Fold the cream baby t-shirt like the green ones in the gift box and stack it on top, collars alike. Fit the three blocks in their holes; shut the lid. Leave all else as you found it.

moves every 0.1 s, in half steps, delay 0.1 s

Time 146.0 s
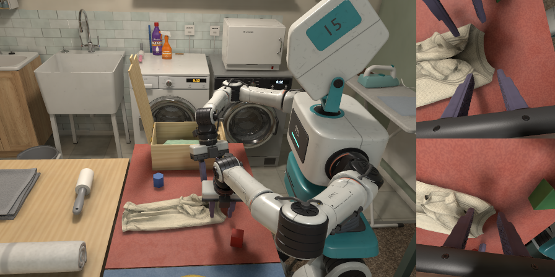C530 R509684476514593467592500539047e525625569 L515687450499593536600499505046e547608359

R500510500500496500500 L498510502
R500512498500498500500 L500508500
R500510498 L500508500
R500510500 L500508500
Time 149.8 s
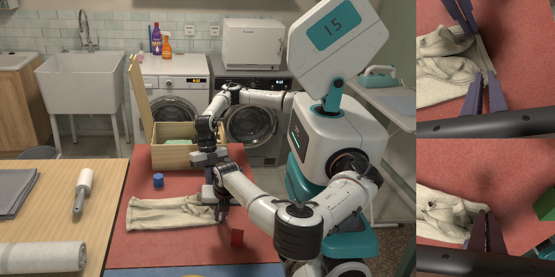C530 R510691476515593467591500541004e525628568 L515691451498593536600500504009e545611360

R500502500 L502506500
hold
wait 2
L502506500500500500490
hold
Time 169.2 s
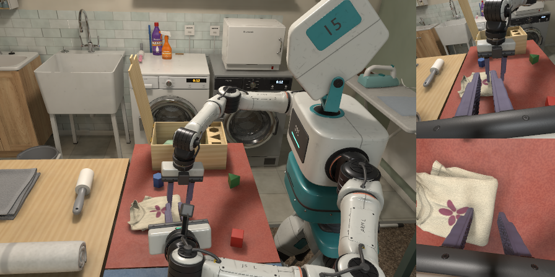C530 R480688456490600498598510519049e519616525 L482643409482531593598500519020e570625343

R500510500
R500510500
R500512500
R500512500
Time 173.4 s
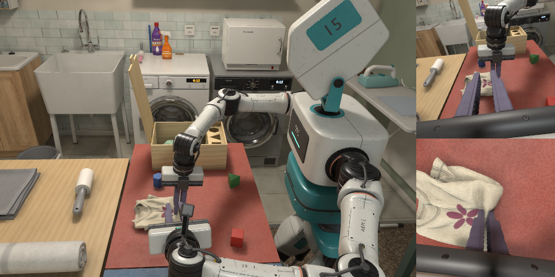C530 R479692456490599498598510519006e519618525 L482643409481531593598500519020e570625343

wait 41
R500498500500500504500
R502496500499500508500
R502494502499500510500
R500490502499500510500
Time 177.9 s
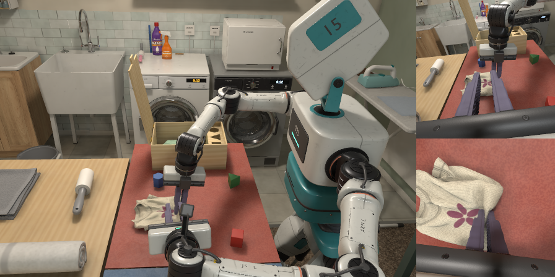C530 R480691456486599498597514519006e519618526 L482643409482531593598500519020e570625343

R500486500497500510500
R500484500497500512500
R500482500497500514500
R500480500497500516500
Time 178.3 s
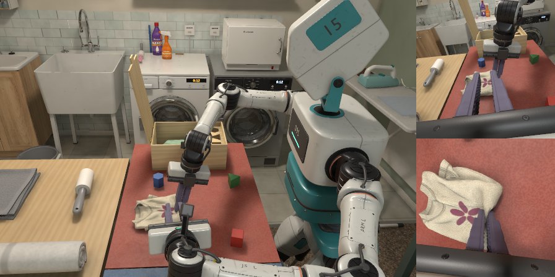C530 R480688456477597496595523519006e519615530 L482643409482531593598500519020e570625343

R500480500497500516500
R498478500497500518500
R496476500495500518500
R496474500495500518500
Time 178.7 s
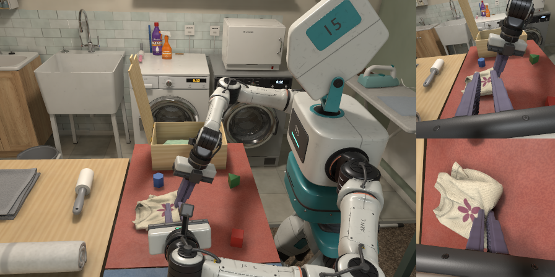C530 R480683456464593493591536518006e519611533 L482643409482531593598500519020e570625343

R494470500496500520500
R494468500498500520500
R494468500498502520500
R494466500496502520500
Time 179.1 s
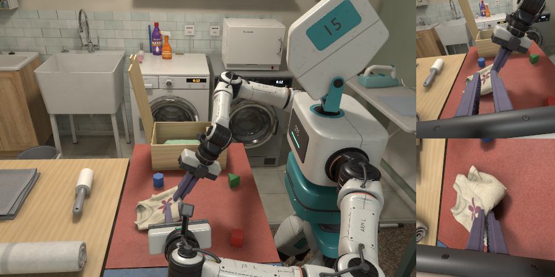C530 R478677456451587491585550517006e520606536 L482643409482531593598500519020e570625343

R494464500496500522500
R494462500496500522500
R492460501498502520500
R492460501498502520500
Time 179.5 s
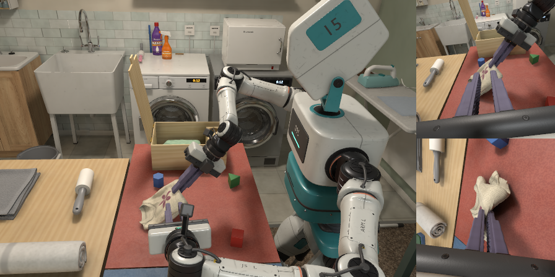C530 R477669456437577488576564514006e521602538 L482643409482531593598500519020e570625343

R496458500497500518500
R496456502497500514500
R496456502497502512500
R496456504499502510500
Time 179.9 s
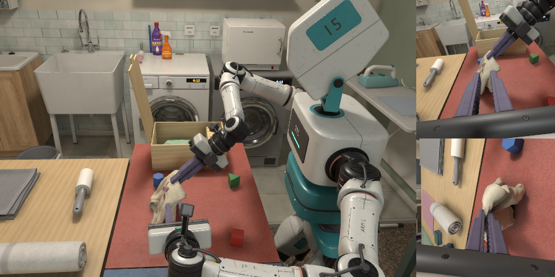C530 R476659457428568487567573512006e522598539 L482643409482531593598500519020e570625343

R496456504499502510500
R496454504499502510500
R498456504499500508500
R498458504499500508500
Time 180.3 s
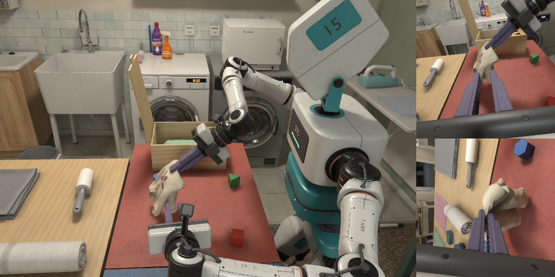C530 R475649457423563487562578510006e524594540 L482643409482531593598500519020e570625343

R498462504499500508500
R496464504498502506500e510478503
R496468504498502506500
R498474502
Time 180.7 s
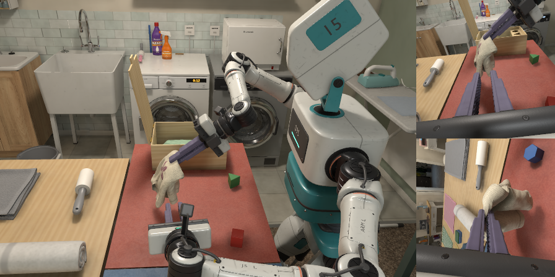C530 R475641458420559487558581509006e526589541 L482643409482531593598500519020e570625343

R500484500500500502500
R500494500
R500500500500500502500
hold
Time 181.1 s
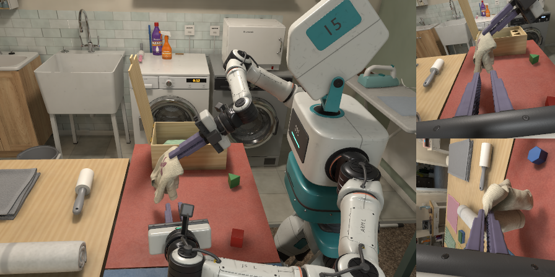C530 R475638459419558487557582509006e526588541 L482643409482531593598500519020e570625343

hold
hold
hold
hold
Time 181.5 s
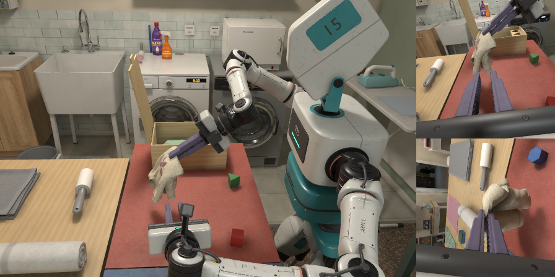C530 R475638459419557487556582509006e527588541 L482643409482531593598500519020e570625343

hold
hold
hold
hold
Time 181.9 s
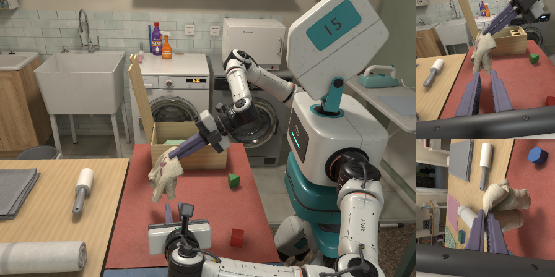C530 R475638459419557487556582509006e526588541 L482643409482531593598500519020e570625343

hold
hold
hold
hold
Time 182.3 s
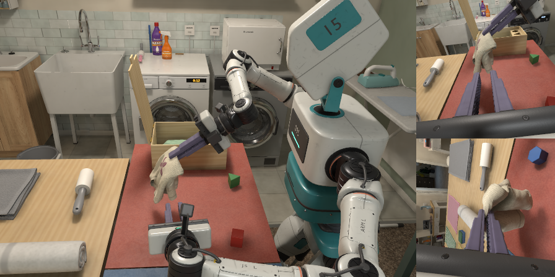C530 R475638459419557487556582509006e526588541 L482643409482531593598500519020e570625343

hold
hold
hold
hold
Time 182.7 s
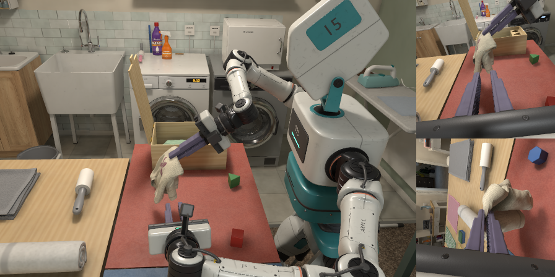C530 R475638459419557487556582509006e526588541 L482643409482531593598500519020e570625343

hold
hold
R500490506
R501482512500500498500
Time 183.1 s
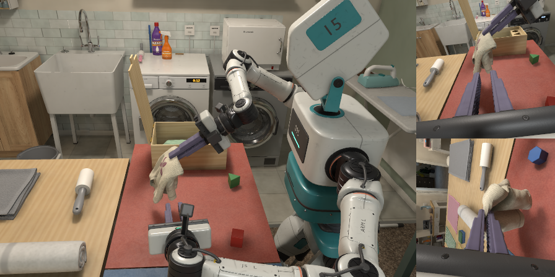C530 R475638459419557487556582509006e526588541 L482643409482531593598500519020e570625343

R501478514
R499476516
R499474518
R502472520500500498500
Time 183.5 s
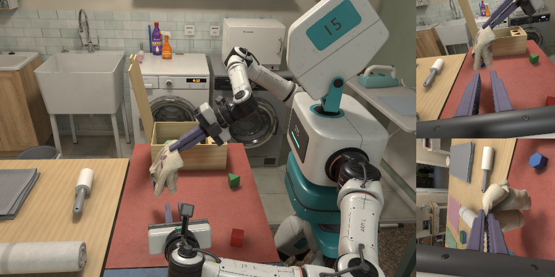C530 R475633462420558487557581509006e528586545 L482643409482531593598500519020e570625343

R502470522
R500470524502502498500
R500472526
R500472528500500498500
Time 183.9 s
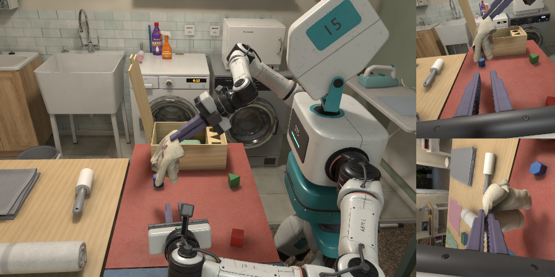C530 R475627467421560488559580509006e530584550 L482643409482531593598500519020e570625343

R501472532500500498500
R499474534
R499480534502502498500
R499484536
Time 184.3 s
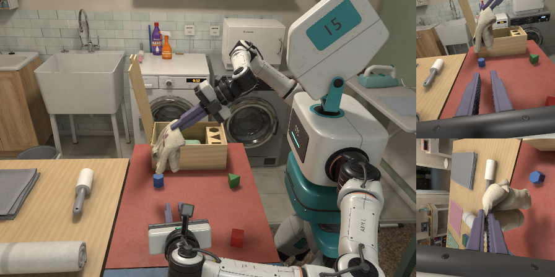C530 R475621474421561488560580509006e532582556 L482643409482531593598500519020e570625343

R499486540500502498500
R499490542500502496500
R499494544
R500494548502502498500
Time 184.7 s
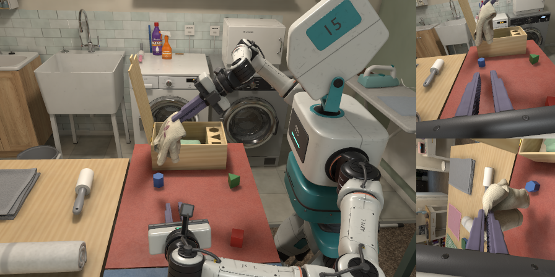C530 R475618483423563489562578509006e535583564 L482643409482531593598500519020e570625343

R500494552500502498500
R500494552500502496500e524506544
R498496554e523508542
R498496554502502496500e523510542
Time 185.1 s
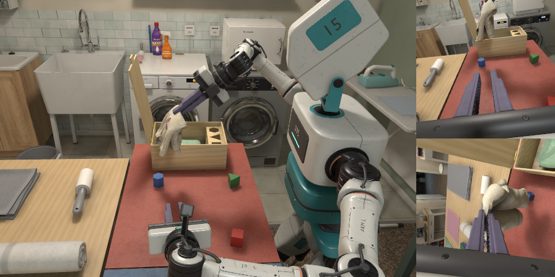C530 R474617494424564490564577508006e539585573 L482643409482531593598500519020e570625343

R498498554
R496498554502502498500
R496498554500502498500
R496498554500502496500
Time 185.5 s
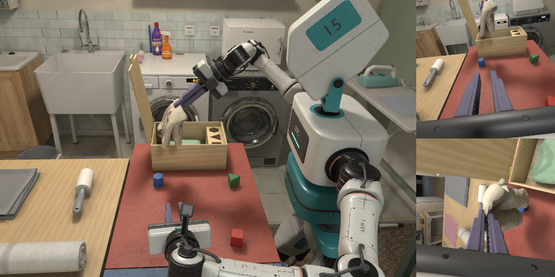C530 R474617507425566491565575508006e544588582 L482643409482531593598500519020e570625343

R496500552502502496500
R496502548502502496500
R496504546500502496500
R496504546500502496500
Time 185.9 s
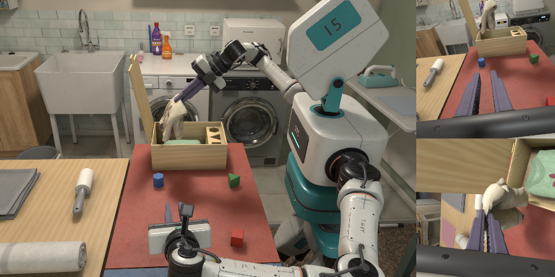C530 R473617518427568492568573508006e549591589 L482643409482531593598500519020e570625343

R496506544502502496500
R495508543502500496500
R495508541500500496500e522510520
R497508540500502496500
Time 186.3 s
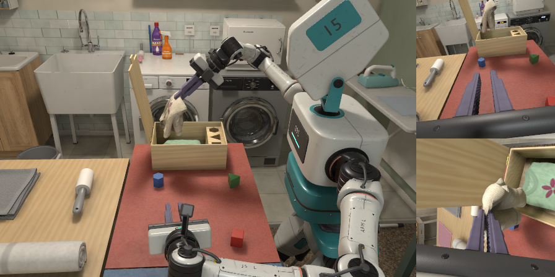C530 R472619527429571493570571508006e552595594 L482643409482531593598500519020e570625343

R497508536500502496500
R497510534502500496500
R495510533502500496500
R496508530
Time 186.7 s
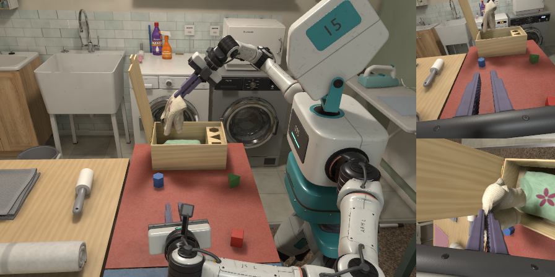C530 R471620536432573493572569508006e556598598 L482643409482531593598500519020e570625343

R496508528500502498500
R498508526
R498508522500500498500
R498506520500500498500
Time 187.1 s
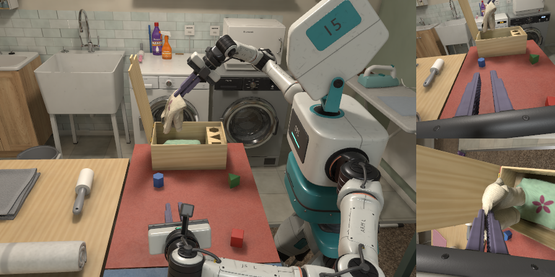C530 R470622542433574494573568507006e559600600 L482643409482531593598500519020e570625343

hold
hold
R500500500
hold
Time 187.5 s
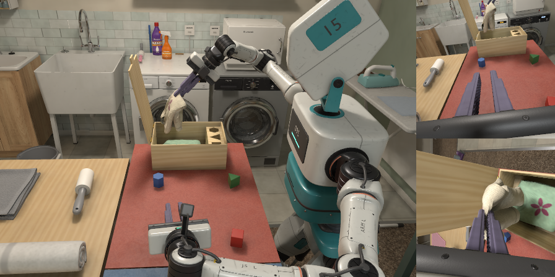C530 R470623543433574494574567507006e559601601 L482643409482531593598500519020e570625343

hold
hold
hold
hold
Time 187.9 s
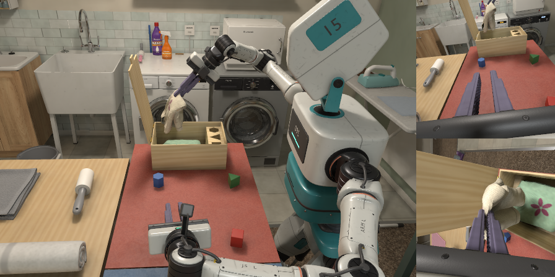C530 R470623544433574494574567507006e560601601 L482643409482531593598500519020e570625343

hold
hold
hold
hold
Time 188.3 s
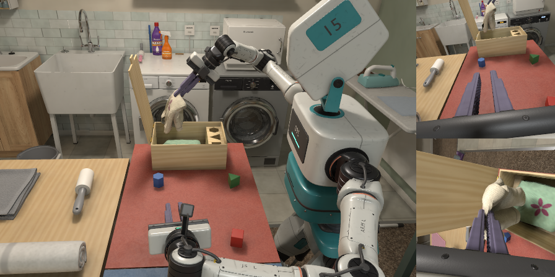C530 R470623544433574494574567507006e560601601 L482643409482531593598500519020e570625343

hold
hold
hold
hold
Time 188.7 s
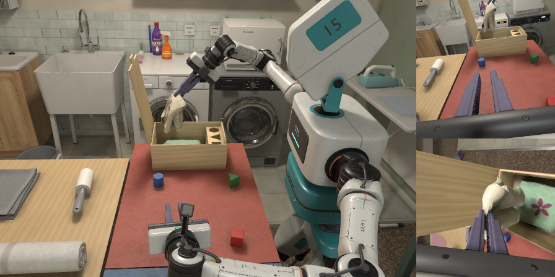C530 R470623544433574494574567507006e560601601 L482643409482531593598500519020e570625343

hold
R498504500
R496510500
R494514498
R492514499
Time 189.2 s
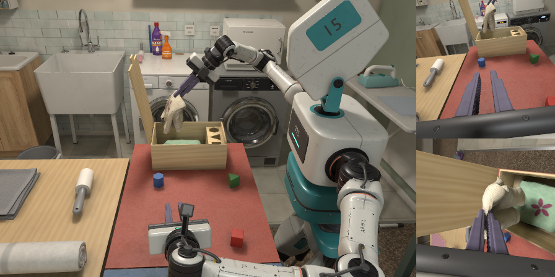C530 R469624544433574494574567507006e559602601 L482643409482531593598500519020e570625343

R492516499
R492520499500500498500
R492522501
R490522501
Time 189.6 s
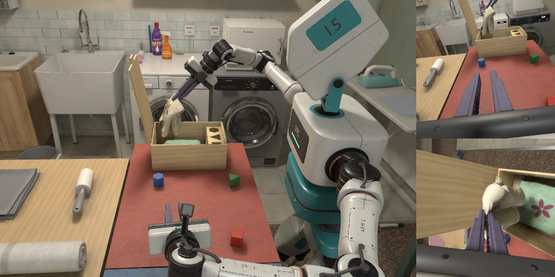C530 R468628543434575494574567507006e559603601 L482643409482531593598500519020e570625343

R492522499
R492524499
R494528500
R494532500
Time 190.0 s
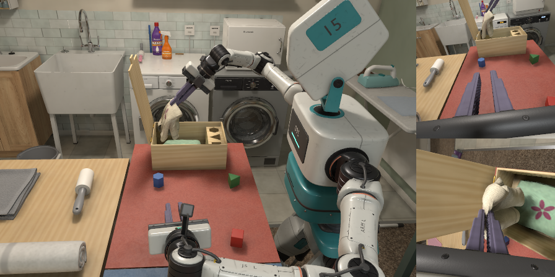C530 R466633543434575494574566507006e558604601 L482643409482531593598500519020e570625343

R494532500e502502502
R494528498e502500502
R494520498e498506500
R492518499
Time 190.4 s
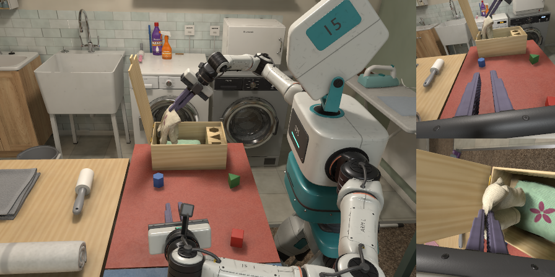C530 R464640543434575494574566507006e558606602 L482643409482531593598500519020e570625343

R486512499
R484508499
R480506498
R478504498
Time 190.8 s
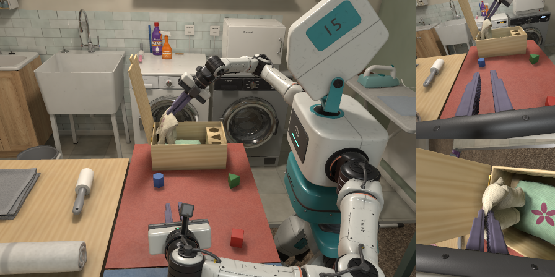C530 R462643543434575494575566507006e556607601 L482643409482531593598500519020e570625343

R478504498
R480502498
R482500497
R486500497
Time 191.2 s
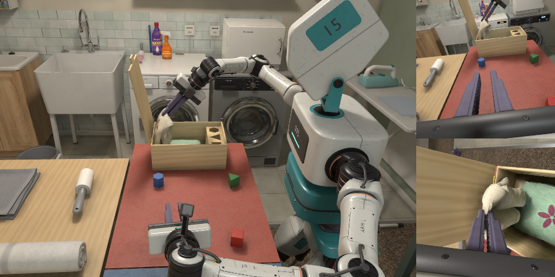C530 R457644542434575494575566507006e553607599 L482643409481531593598500519020e570625343

R492500499
hold
hold
R500500500
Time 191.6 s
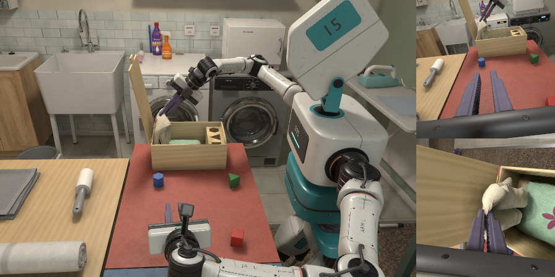C530 R455644542434575494575566507006e552606598 L482643409482531593598500519020e570625343

hold
hold
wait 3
R500506500
R502510500500502502500
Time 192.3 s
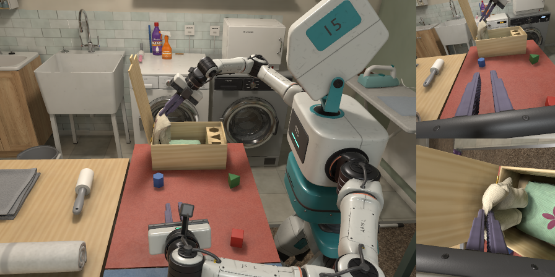C530 R455644542434575494574566507006e552606598 L482643409482531593598500519020e570625343

R504514500
R504514502
R508512501
R512510501500500498500
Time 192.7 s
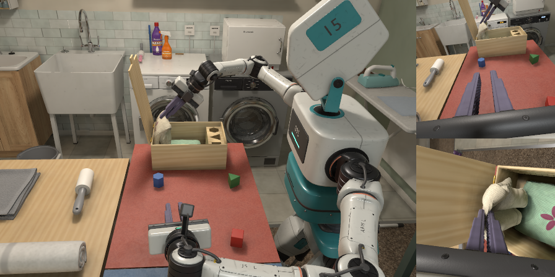C530 R456647542433574494574567506006e553608599 L482643409482531593598500519020e570625343

R516510503
R520510502500500496500
R524510502
R526508502500500496500
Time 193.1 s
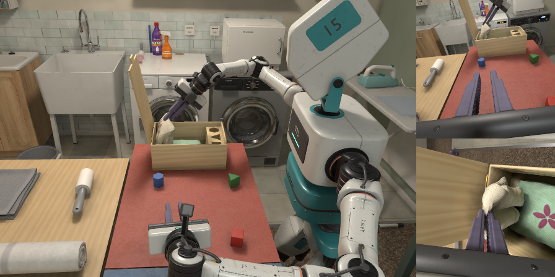C530 R460649543435576494575566506006e554609600 L482643409482531593598500519020e570625343

R526510502502500496500
R526510502502500494500
R526514504500500494500
R526514502500500494500
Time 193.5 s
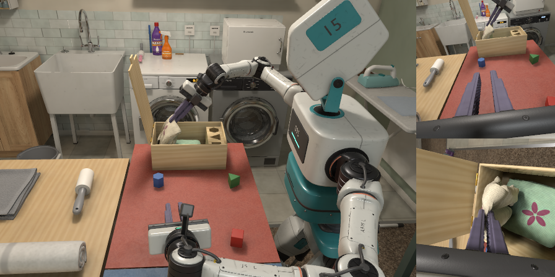C530 R465651543437578495577563507006e557609602 L482643409482531593598500519020e570625343

R526514502502500494500
R526514502502500494500
R524516502500500494500e513498507
R524516502500500494500
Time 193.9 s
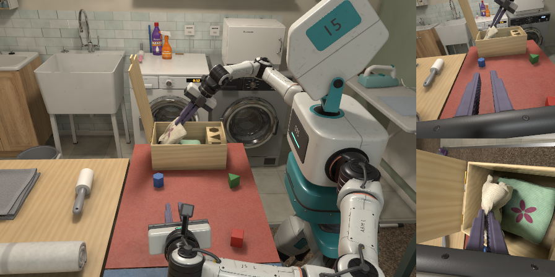C530 R471654544440580495580560507006e559611604 L482643409482531593598500519020e570625343

R522516502502500494500
R520518502501500492500
R520518502499500492500
R520518502500500494500
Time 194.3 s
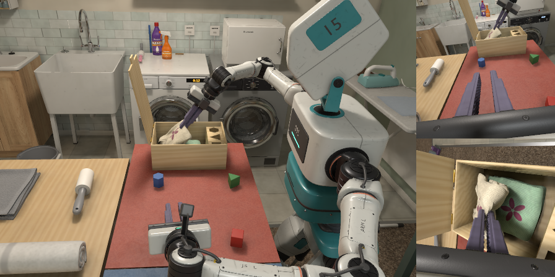C530 R476658544444583495583556507006e561611605 L482643409482531593598500519020e570625343

R518516503502500494500
R514514503
R512514501500500496500
R512514501500500496500
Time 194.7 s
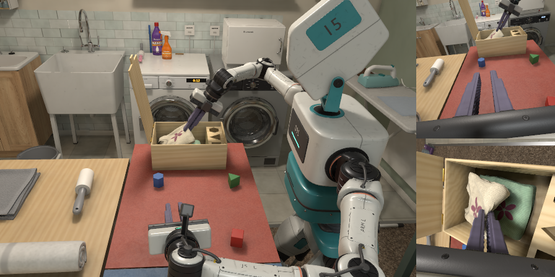C530 R480662545447585496585553508006e562612605 L482643409482531593598500519020e570625343

R510512499500500496500
R508510499500500496500
hold
R502502502
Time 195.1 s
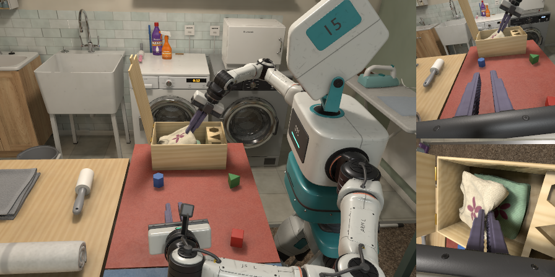C530 R482664545450586495586550508006e563612606 L482643409482531593598500519020e570625343

hold
hold
hold
R504502500500500498500
R508506499
